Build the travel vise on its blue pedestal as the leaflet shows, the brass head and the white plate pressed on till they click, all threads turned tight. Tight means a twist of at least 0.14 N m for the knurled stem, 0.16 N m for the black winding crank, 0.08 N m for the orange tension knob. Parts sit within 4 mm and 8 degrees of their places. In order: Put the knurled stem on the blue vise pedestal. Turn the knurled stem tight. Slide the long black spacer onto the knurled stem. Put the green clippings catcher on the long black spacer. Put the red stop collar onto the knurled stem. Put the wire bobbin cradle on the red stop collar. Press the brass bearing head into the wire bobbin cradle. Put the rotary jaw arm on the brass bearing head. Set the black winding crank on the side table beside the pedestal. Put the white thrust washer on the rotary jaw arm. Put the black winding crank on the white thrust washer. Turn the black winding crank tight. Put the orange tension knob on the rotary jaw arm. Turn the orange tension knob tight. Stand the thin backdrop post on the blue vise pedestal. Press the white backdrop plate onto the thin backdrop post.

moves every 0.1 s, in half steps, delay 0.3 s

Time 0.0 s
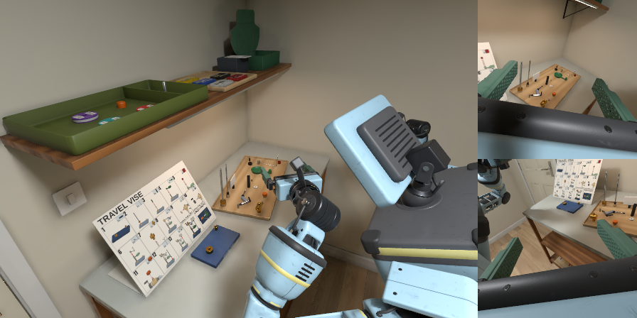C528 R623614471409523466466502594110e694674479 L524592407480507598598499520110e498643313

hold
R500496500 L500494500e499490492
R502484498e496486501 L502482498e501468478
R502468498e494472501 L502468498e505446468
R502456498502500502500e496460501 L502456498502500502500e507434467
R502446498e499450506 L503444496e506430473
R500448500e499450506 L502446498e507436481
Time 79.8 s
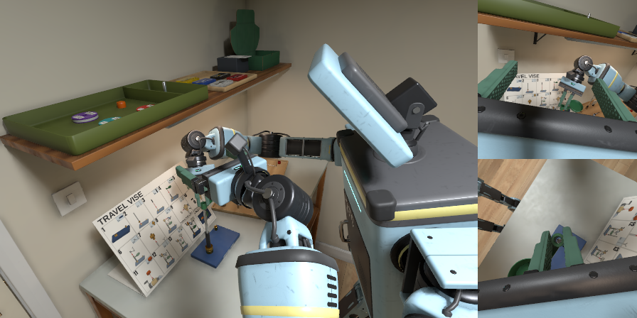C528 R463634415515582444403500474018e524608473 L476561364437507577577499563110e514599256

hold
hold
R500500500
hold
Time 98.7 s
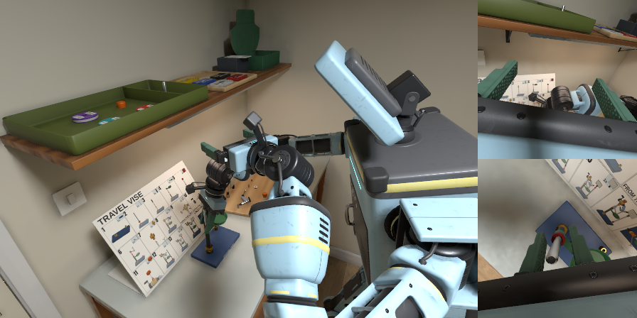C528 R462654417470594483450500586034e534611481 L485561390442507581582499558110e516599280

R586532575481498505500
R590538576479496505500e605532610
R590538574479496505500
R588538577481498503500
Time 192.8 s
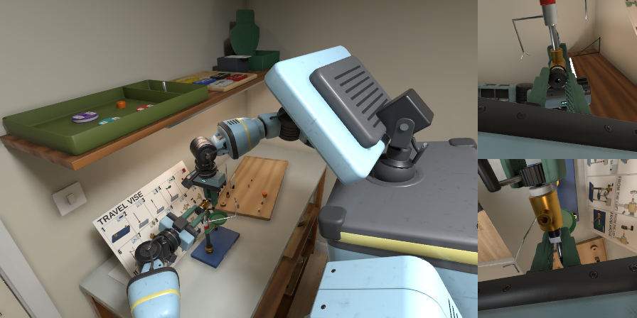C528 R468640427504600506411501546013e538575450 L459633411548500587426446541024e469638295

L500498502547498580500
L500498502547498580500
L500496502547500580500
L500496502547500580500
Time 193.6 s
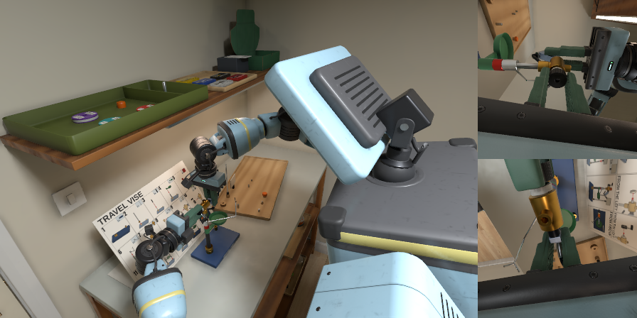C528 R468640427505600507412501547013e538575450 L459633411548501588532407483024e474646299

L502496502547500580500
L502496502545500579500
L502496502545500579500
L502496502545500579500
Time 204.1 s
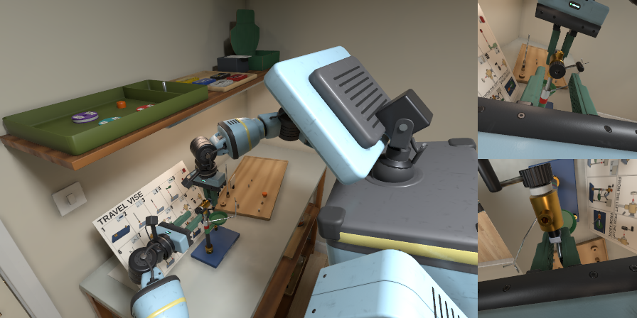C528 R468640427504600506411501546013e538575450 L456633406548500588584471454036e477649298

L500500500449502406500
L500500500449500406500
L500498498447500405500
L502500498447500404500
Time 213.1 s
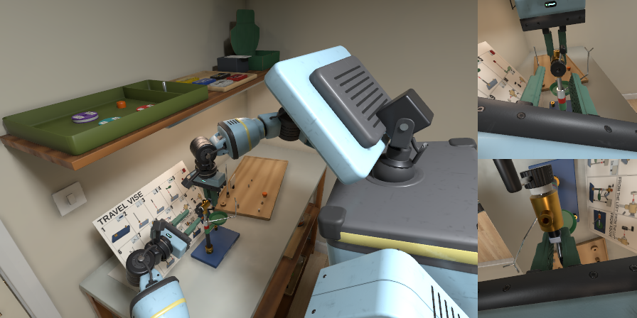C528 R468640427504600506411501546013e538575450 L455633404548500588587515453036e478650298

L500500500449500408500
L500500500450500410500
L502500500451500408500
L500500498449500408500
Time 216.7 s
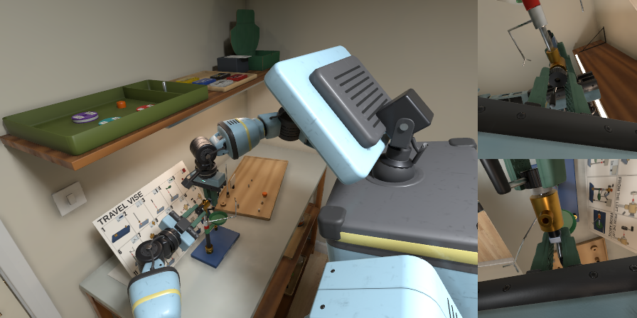C528 R468640427504600506411501546013e538575450 L460633412549500587437431535024e469638295

L498498500546498575500
L498498500545498577500
L498496500546498575500
L498496500546498575500
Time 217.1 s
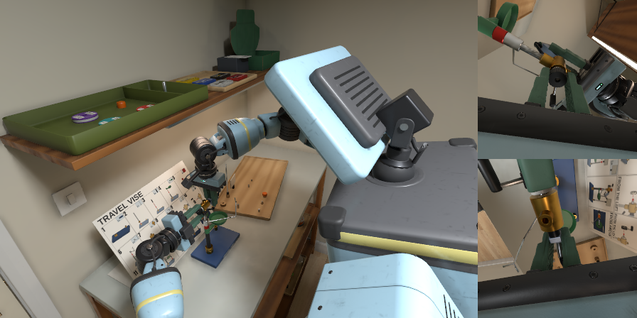C528 R468640427505600506411501546013e537575450 L460633412549501587489401507024e472642297

L498496500546498575500
L498496500546500575500
L498496500546500575500
L498494500544500575500
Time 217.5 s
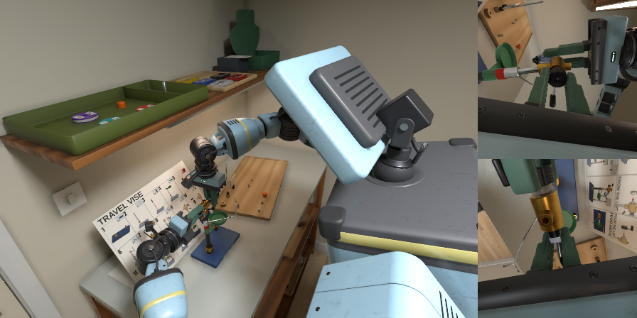C528 R468640427504600506411501546013e538575450 L460634412548501588545414476024e474646299

L498494500545500577500
L498494500545500577500
L498494498546500575500
L500494498544500575500
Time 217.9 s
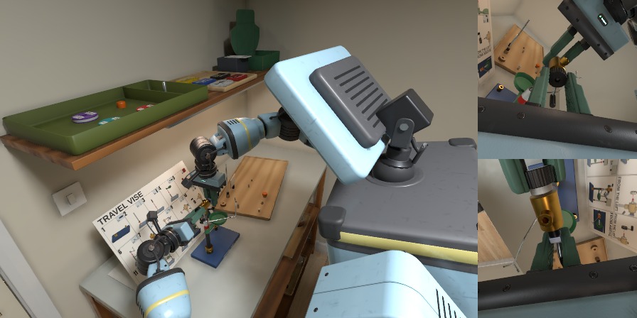C528 R468640427504600506411501546013e538575450 L459634412548501588582465455024e477649302

L500494498546500575500
L500494498546500575500
L500494498544500575500
L500494498543500577500
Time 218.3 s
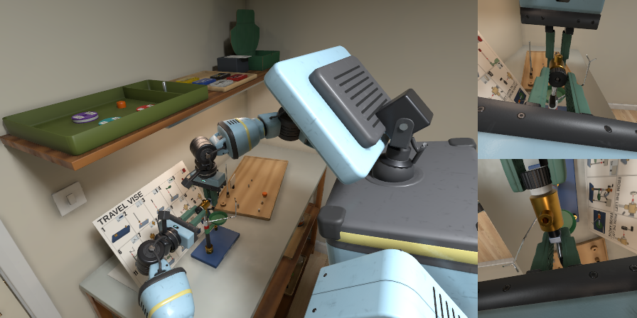C528 R468640427504600506411501546013e538575450 L459634412548501588583531454024e479651304

L500494498545500577500
L500496498546498575500
L500496498544498573500
L500496498536500560500
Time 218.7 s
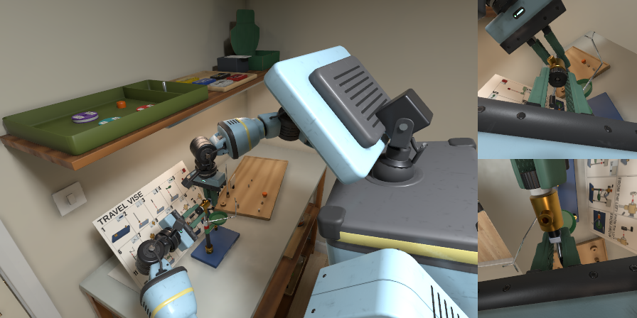C528 R468640427504600506411501546013e538575450 L459634412548501588548583472024e481653306

L500496498526500542500
L500496498517500523500
hold
hold
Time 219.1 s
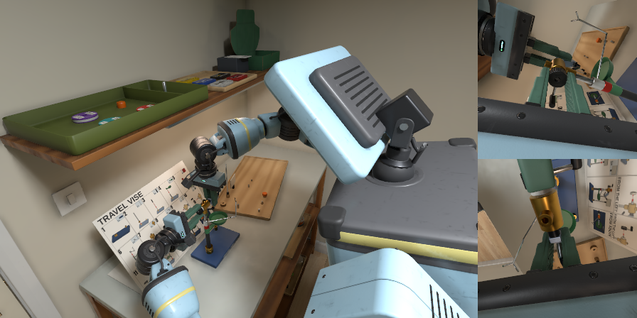C528 R468640427504600506411501546013e538575450 L459634412548501588505600496024e483654308

L500496498502498498512
hold
hold
hold
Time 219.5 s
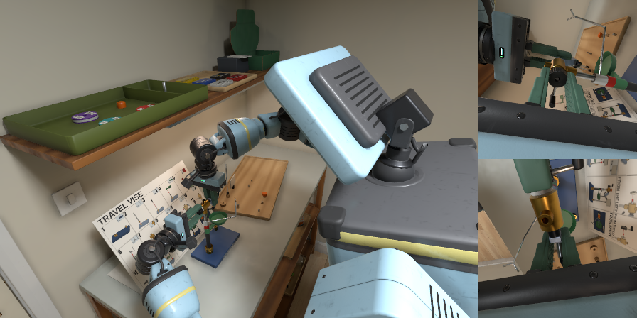C528 R468640427504600506411501546013e538575450 L459633412548501588502600498026e483654308

L500502498
L494502487
L486502474
L482500467499500496500
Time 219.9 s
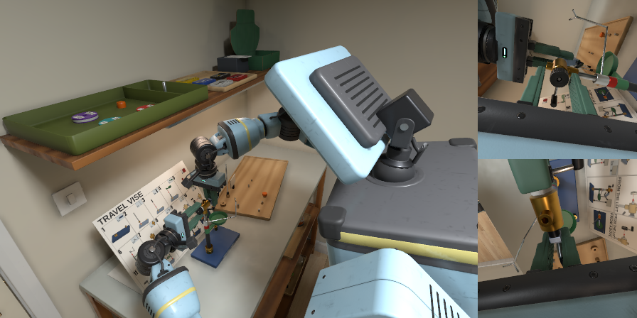C528 R468640427504600506411501546013e538575450 L459633412547500588502600499036e483655308

L484500469495502491500
L491500480489502478500
L497500493479500463500
L500500498466500439500
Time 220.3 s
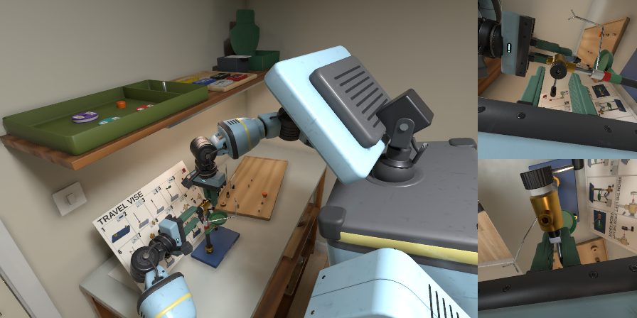C528 R468640427504600506411501546013e538575450 L456633405548499588506600498036e482654304

L500498500455500417500
L502500500449500406500
L500500500447500405500
L500498500449500404500
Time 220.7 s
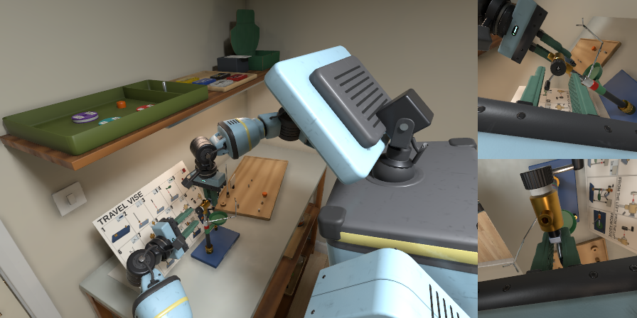C528 R468640427504600506411501546013e538575450 L455633405548499588548584475036e481653301

L500500498449500404500
L502500498449502406500
L500498500449500406500
L500500500447500405500
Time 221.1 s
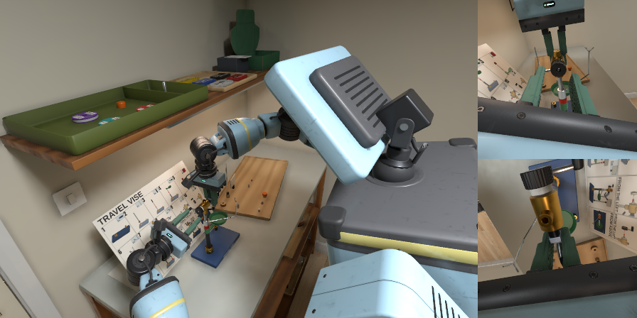C528 R468640427504600506411501546013e538575450 L455633404548500588587517453036e478650298

L502500498447500404500
L500498500449500404500
L500500500449500406500
L500500498447502405500
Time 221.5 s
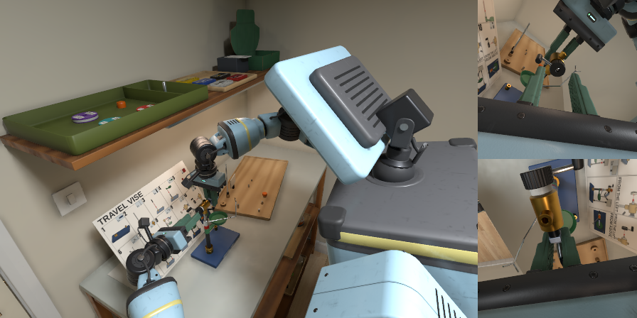C528 R468640427504600506411501546013e538575450 L455633404548500588569438462036e475646295

L500500498451502408500e491486491
L500500500458500425500
L502500500470500445500
L502498500484500471500
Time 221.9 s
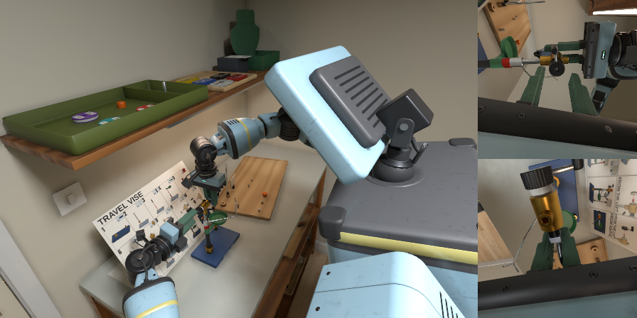C528 R468640427504600506411501546013e538575450 L455633404548499588508400495036e472643293

L500500500495500491500
hold
hold
L507498509
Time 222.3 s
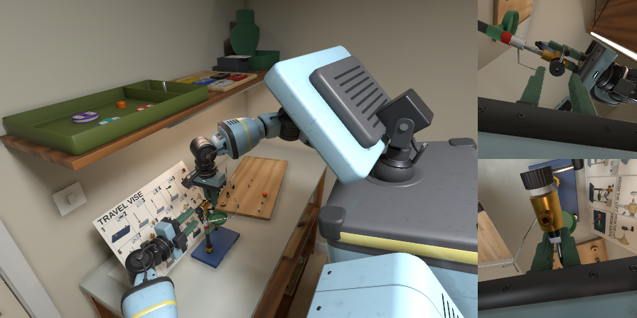C528 R468640427504600506411501546013e538575450 L455633405548499588482402509036e471641292

L513498520
L516498527
L514500526
L511500520
L508500513
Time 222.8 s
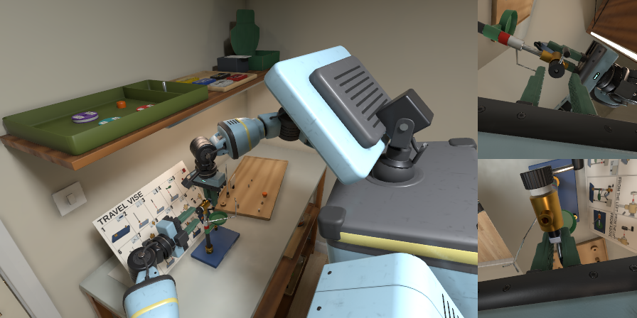C528 R468640427504600506411501546013e538575450 L457633407548499588482402509036e471641294

hold
L502500502500500500464
hold
hold
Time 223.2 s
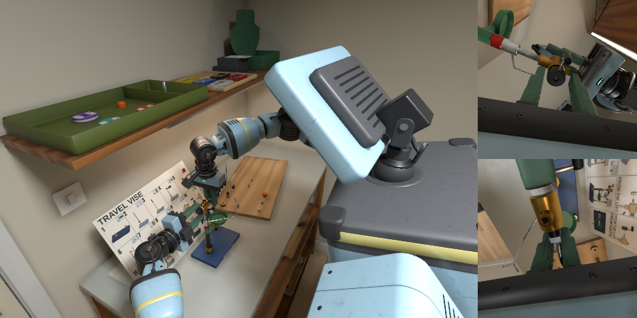C528 R468640427504600506411501546013e538575450 L459633412548499588482402509036e471641297

hold
L500498498502500502500
L500498498510500516500
L500498500518500531500
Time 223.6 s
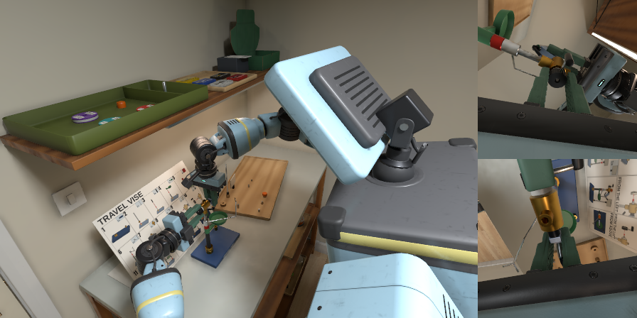C528 R468640427504600506411501546013e538575450 L459633412548500588482402509025e471641297

L500498500527500548500
L500498498537498564500
L500498500540498570500
L500496500540500570500
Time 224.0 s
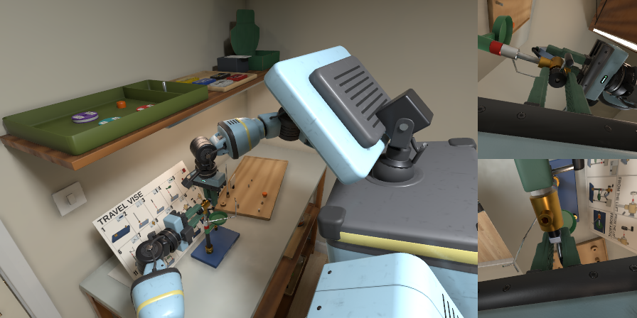C528 R468640427504600506411501546013e538575450 L459633412549500587499400501025e472643298

L500496500541500568500
L500496500542500571500
L500498500542500571500
L500498500542500571500
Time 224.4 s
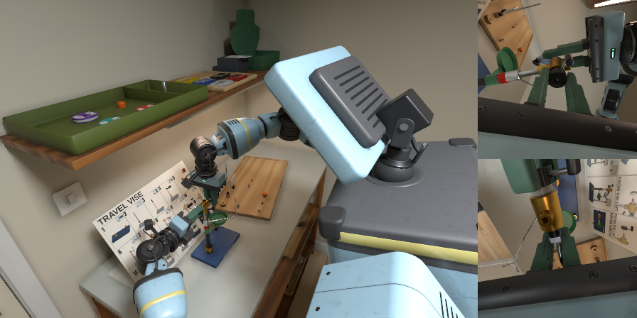C528 R468640427504600506411501546013e538575450 L459633412548501587550417474025e474646299

L500498498543500569500
L500498498541500568500
L500500498532500557500
L500500500522500542500
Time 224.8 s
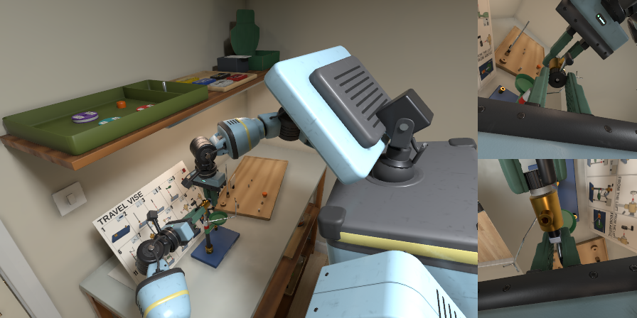C528 R468640427504600506411501547013e538575450 L459633412548501588583466455024e477649301

L500500500513502522500
hold
L500500500502500502500
hold
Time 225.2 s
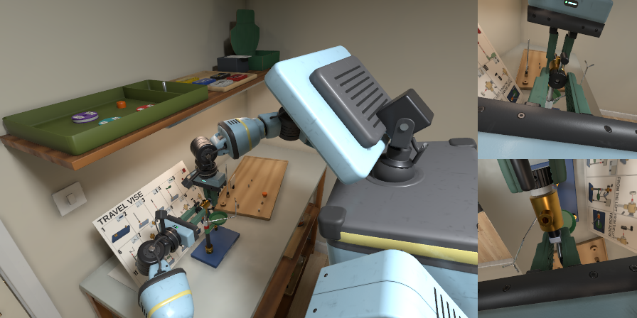C528 R468640427504600506411500546013e538575450 L459633412548500588588508453024e478650303

R502500498498498498523 L500500500500500502512
hold
hold
R500500500500500500500
R498494500 L499500496500500498500
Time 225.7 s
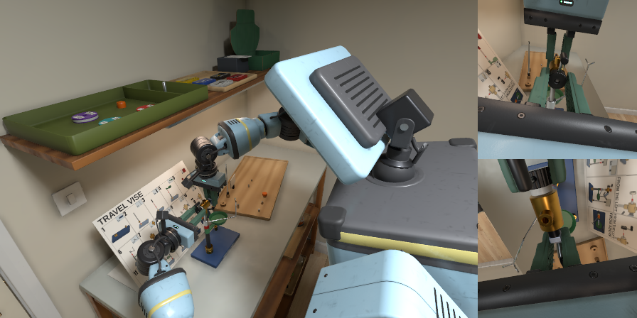C528 R468640427504600506411501546022e538575450 L459633412548500588588509453035e478650303

R498468500 L492500483494500485500
R500442502500498500500 L484500469486500474500
R515436520500488500500 L476498456478500473503
R536448548498476500500 L475498450474498482500
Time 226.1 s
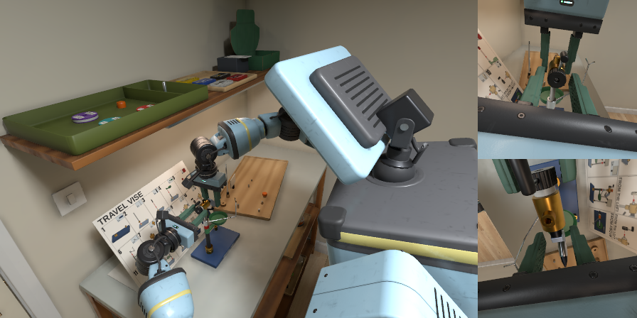C528 R468639427504600506411501546036e538574450 L459633411548500588588507452036e478650302

R554470574498466500500 L485494465480498511500
R566490592498460500500 L496492487488500541500
R571500599496456499500e580502574 L499490496493500551500
R571502597496454499500e583506567 L498492498495500552500
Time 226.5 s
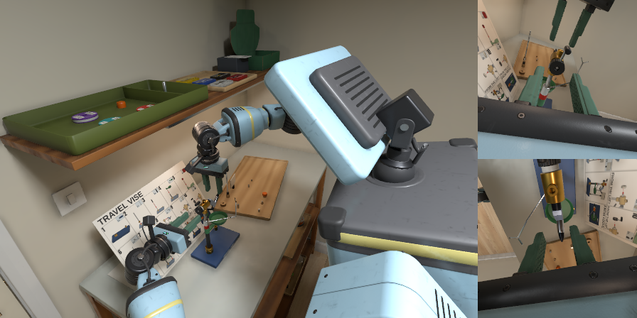C528 R473627434503600505406501534036e546569458 L454633401547507588588487454039e474646293

R569500595498456500500e583512558 L500494498496500542500
R569500593498456500500e582514550 L500492500498500530500
R568518593496456497500e579520544 L500498500500500516500
R564534590496458497500
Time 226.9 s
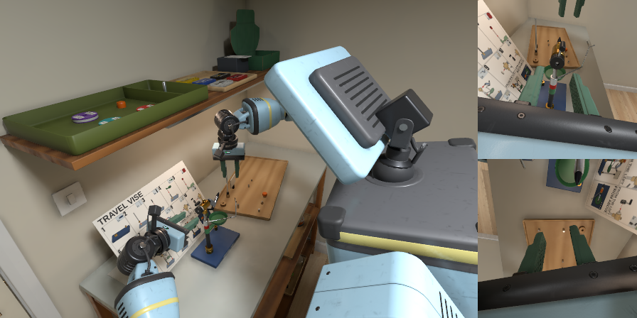C528 R489626455501600504400501501036e565570473 L454631400540528587587517454039e470640290

R559552583498462500500
R554568574500466500500
R549584566500470500500
R544592561498472500500
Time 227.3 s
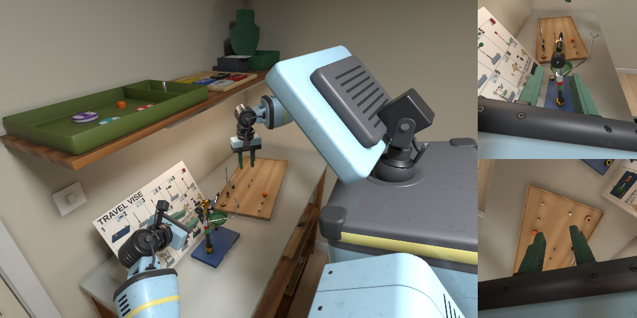C528 R503632475501600502405502469036e581577482 L454631400537532587585526454039e470639289

R538596556498474500500
R537598552500476500500e525536508
R535594550500478500500e521532505
R532584545498480502500e516532504
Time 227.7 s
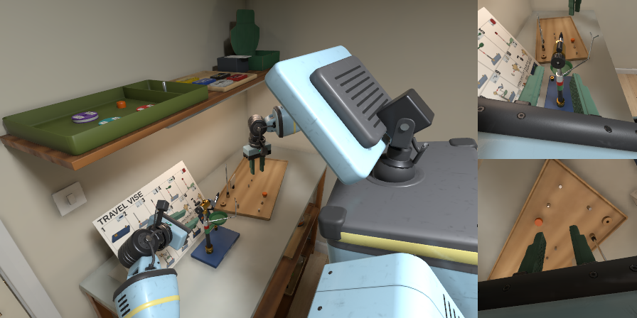C528 R514651490501600500414501448036e591587486 L454630400537532587585526454039e470639289

R527568536498484500500
R517544525500488500500
R508522511 L500500500
R504508503
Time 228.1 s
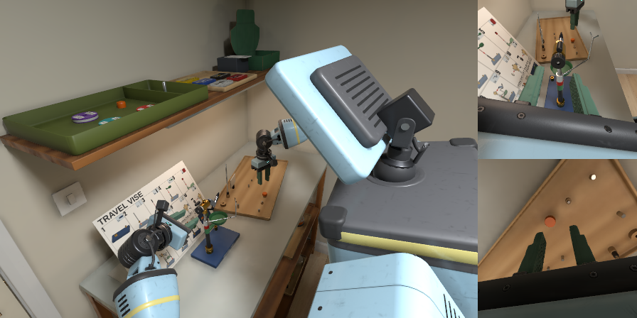C528 R521670500501600499424500435036e594594487 L454631400537532587585526454039e470639289

hold
hold
R496524501
R492548501502502502500
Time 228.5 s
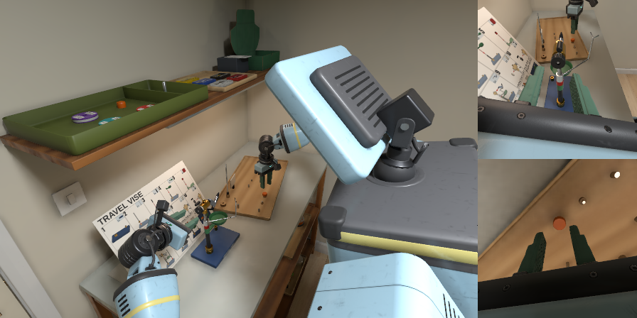C528 R523675502501600499427500432036e594595487 L454630400537532587585526454039e470639289

R494554501
R496546499
R498540500
R500536500
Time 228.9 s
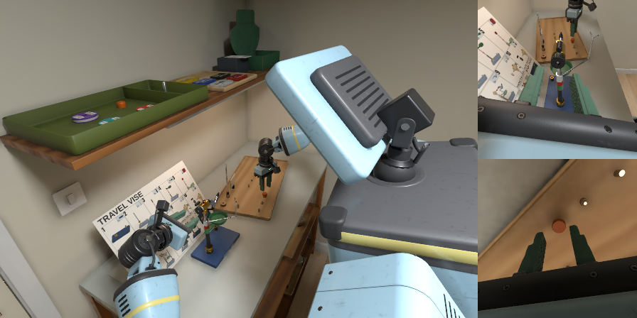C528 R522682502500600500426500433036e592599486 L454631400537532587585526454039e470639290

R500522500
hold
hold
R500500500500502500464
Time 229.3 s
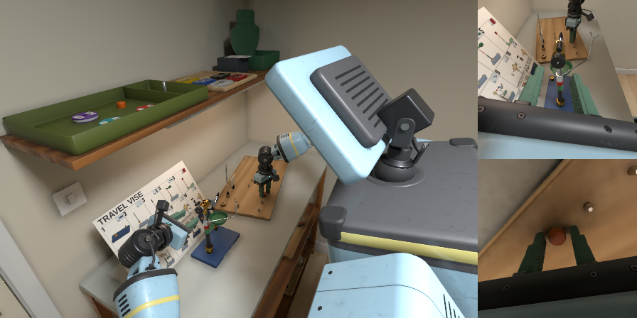C528 R522690502500600500426500433036e590602486 L454630400537532587585526454039e470639290

hold
R500500500500500500500
hold
hold
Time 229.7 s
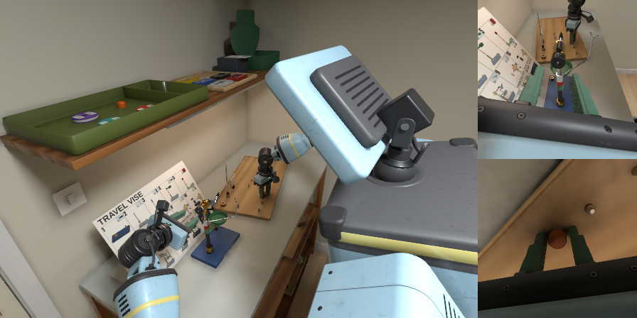C528 R522690502500600500426500433023e590602486 L454630400537532587585526454039e470639290

hold
R500484500
R500468500
R500464500
R500470500
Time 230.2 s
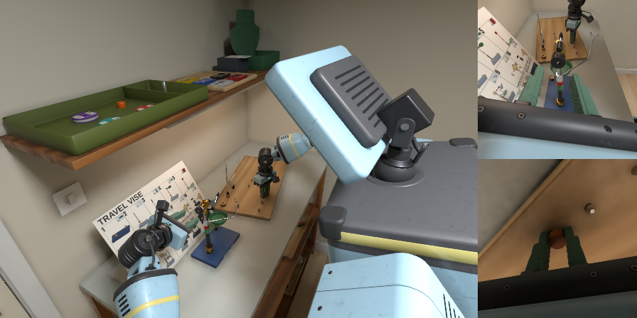C528 R522689502500600500426500433022e590602486 L454631400537532587585526454039e470639290

R500482500
hold
hold
hold
